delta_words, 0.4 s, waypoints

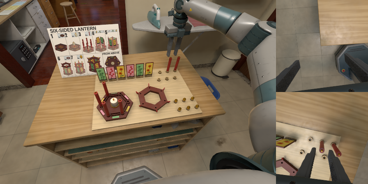R 208 424 654, 0 100 0, 97 0 25, 36. L -516 351 158, 0 100 0, 97 0 25, 128. Base. Head -14 50. Camera 579, 0 77 64, 100 0 0

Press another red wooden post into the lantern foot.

R left 1 down 28 L right 0 tipaway 0 B500500500
